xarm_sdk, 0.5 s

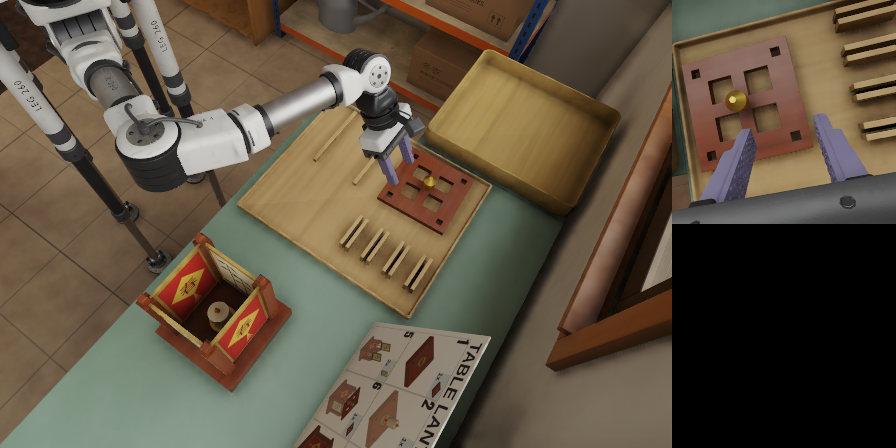R 751 357 122, 45 14 -88, 29 -96 0, 52. Base. Camera 1050 -83 875, -33 31 -89, 62 78 4
arm.set_servo_cartesian([751.1, 357.4, 122.2, -179.8, -27.9, 17.0])
arm.set_gripper_position(400)
base.move(0.0, 0.0, 0.0)

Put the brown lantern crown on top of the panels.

arm.set_servo_cartesian([761.5, 425.6, 88.8, -179.7, -29.9, 16.9])
base.move(0.1, -0.2, 0.0)
